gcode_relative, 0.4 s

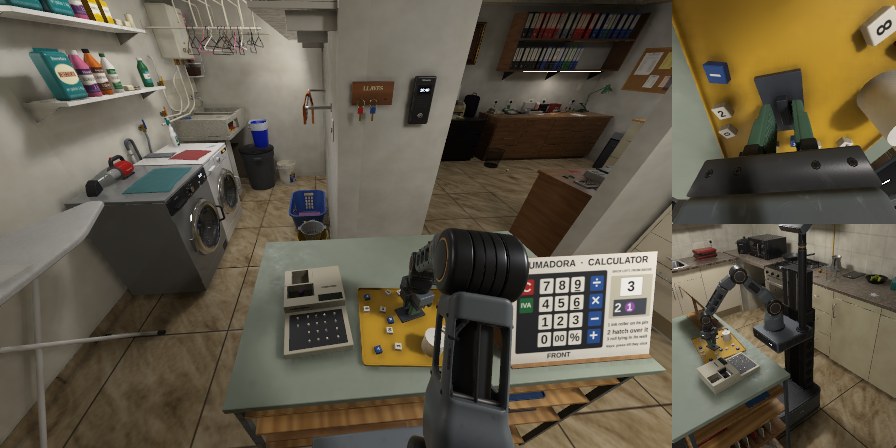R 482 -130 38, -1 0 -100, -97 -24 1, 22. Base. Camera 28 159 702, 82 -7 -57, -9 -100 0

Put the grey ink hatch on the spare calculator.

G91 G1 X-0.3 Y-0.2 Z-8.5
